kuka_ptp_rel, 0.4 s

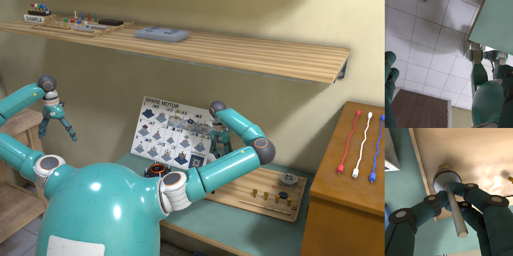R joints 122 90 -77 107 -75 102 -28, 470 -332 979, -3 -10 -99, -28 -95 11, 0, tips 0 -7 145, 12 8 147, -12 1 144. L joints 128 109 -56 121 -51 116 -37, 320 341 1095, 0 0 -100, 0 -100 0, 126, tips 0 75 145, 12 -74 147, -12 -74 147. Torso joints 375. Camera -834 -500 1815, 86 20 -46, 22 -98 0

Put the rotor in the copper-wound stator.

R: PTP_REL {A1 5.08, A2 -4.73, A3 3.56, A4 0.78, A5 5.02, A6 5.67, A7 8.22}
